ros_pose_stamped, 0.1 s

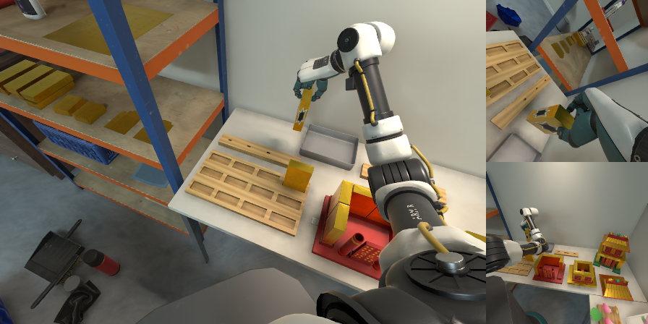R 555 -427 261, 20 -16 -97, 62 78 0, 14, tips 15 26 124, 15 66 125, 7 44 66, -10 42 59, -22 41 53. Base. Camera 82 -33 692, 56 -23 -79, -36 -93 1
pose: {position: {x: 0.5545, y: -0.4266, z: 0.2610}, orientation: {x: 0.327, y: 0.936, z: -0.044, w: 0.122}}
gripper: {position: 0.0144}
thumb: {thumb_x: 0.0151, thumb_y: 0.0258, thumb_z: 0.1242}
index: {index_x: 0.0148, index_y: 0.0661, index_z: 0.1253}
middle: {middle_x: 0.0068, middle_y: 0.0444, middle_z: 0.0662}
ring: {ring_x: -0.0104, ring_y: 0.0415, ring_z: 0.0590}
little: {little_x: -0.0218, little_y: 0.0406, little_z: 0.0534}
base: {forward: 0.0000, left: 0.0000, turn_left: 0.000}

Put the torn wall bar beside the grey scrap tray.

pose: {position: {x: 0.5792, y: -0.4362, z: 0.2175}, orientation: {x: 0.346, y: 0.929, z: -0.051, w: 0.120}}
gripper: {position: 0.0000}
thumb: {thumb_x: 0.0154, thumb_y: 0.0316, thumb_z: 0.1233}
index: {index_x: 0.0154, index_y: 0.0603, index_z: 0.1241}
middle: {middle_x: 0.0068, middle_y: 0.0444, middle_z: 0.0661}
ring: {ring_x: -0.0106, ring_y: 0.0418, ring_z: 0.0589}
little: {little_x: -0.0213, little_y: 0.0406, little_z: 0.0536}
base: {forward: -0.0001, left: 0.0000, turn_left: 0.000}
